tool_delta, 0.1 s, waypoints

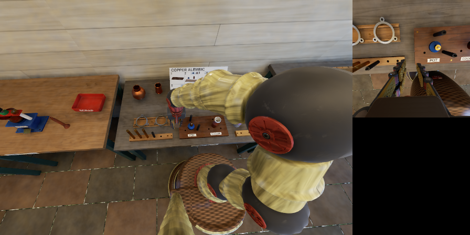R 4 706 325, 1 100 1, 100 -1 6, 29. Base. Camera 872, 0 88 47, 100 0 0

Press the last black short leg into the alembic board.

R491414495501499500500 B500501500
